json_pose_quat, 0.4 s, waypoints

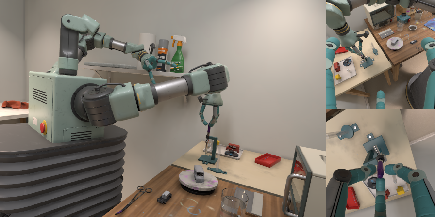R 590 -265 181, 0 1 -100, 61 79 1, 18, tips 0 -17 146, 15 8 146, -15 8 146. L 452 -41 393, -5 -87 -49, -95 -11 29, 142, tips 0 82 147, 71 -41 147, -71 -41 147. Base. Camera -286 -778 370, 72 68 -14, 69 -71 9
{"right": {"position": [0.590, -0.265, 0.181], "rotation": [0.002, -0.323, -0.946, -0.003], "gripper": 0.018, "thumb": [0.000, -0.017, 0.146], "index": [0.015, 0.008, 0.146], "middle": [-0.015, 0.008, 0.146]}, "left": {"position": [0.452, -0.041, 0.393], "rotation": [0.419, 0.690, -0.519, 0.281], "gripper": 0.142, "thumb": [0.000, 0.082, 0.147], "index": [0.071, -0.041, 0.147], "middle": [-0.071, -0.041, 0.147]}, "base": [0.000, 0.000, 0.000]}

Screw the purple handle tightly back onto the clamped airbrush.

{"right": {"position": [0.590, -0.266, 0.181], "rotation": [0.001, 0.176, -0.984, 0.000], "gripper": 0.020, "thumb": [0.000, -0.018, 0.146], "index": [0.015, 0.009, 0.146], "middle": [-0.015, 0.009, 0.146]}}
